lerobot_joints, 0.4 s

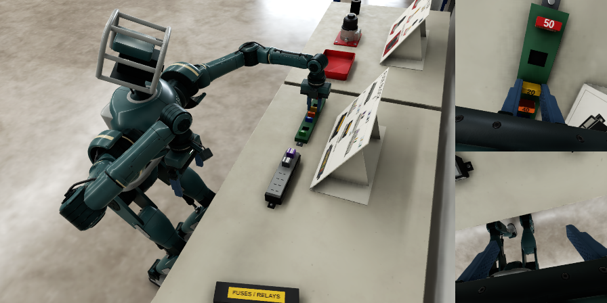R joints 131 55 -90 114 -53 110 -115, 327 -226 244, 0 0 -100, 0 -100 0, 110. L joints 91 63 -85 75 89 -96 -77, 506 453 40, 0 0 -100, 100 1 0, 28. Torso joints 256. Base. Camera 786 -802 1012, -36 63 -69, 90 42 -8
{"right_j1.pos": 131.0, "right_j2.pos": 55.2, "right_j3.pos": -90.0, "right_j4.pos": 113.7, "right_j5.pos": -53.4, "right_j6.pos": 110.0, "right_j7.pos": -114.8, "right_grip.pos": 100, "left_j1.pos": 91.4, "left_j2.pos": 62.7, "left_j3.pos": -85.1, "left_j4.pos": 74.9, "left_j5.pos": 88.8, "left_j6.pos": -96.1, "left_j7.pos": -77.4, "left_grip.pos": 26, "t1.pos": 256.3, "forward.pos": 0.0, "left.pos": 0.0, "turn_left.pos": 0.0}

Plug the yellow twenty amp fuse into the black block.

{"right_j1.pos": 130.8, "right_j2.pos": 55.4, "right_j3.pos": -90.2, "right_j4.pos": 114.1, "right_j5.pos": -53.7, "right_j6.pos": 109.7, "right_j7.pos": -114.8, "right_grip.pos": 100, "left_j1.pos": 98.4, "left_j2.pos": 60.2, "left_j3.pos": -83.8, "left_j4.pos": 74.7, "left_j5.pos": 90.3, "left_j6.pos": -104.1, "left_j7.pos": -74.7, "left_grip.pos": 0, "t1.pos": 258.9, "forward.pos": 0.0, "left.pos": 0.0, "turn_left.pos": 0.0}
